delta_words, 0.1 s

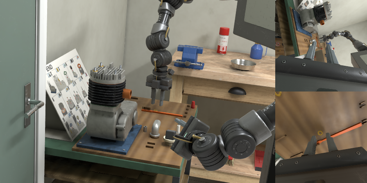R 144 688 1993, 0 100 0, 89 0 -46, 30. L 152 511 1263, -35 9 93, 47 -84 26, 30. Base. Camera 1542, 2 31 95, 100 -8 0

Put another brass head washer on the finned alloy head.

R left 1 down 7 tipaway 0 L right 0 B500500500
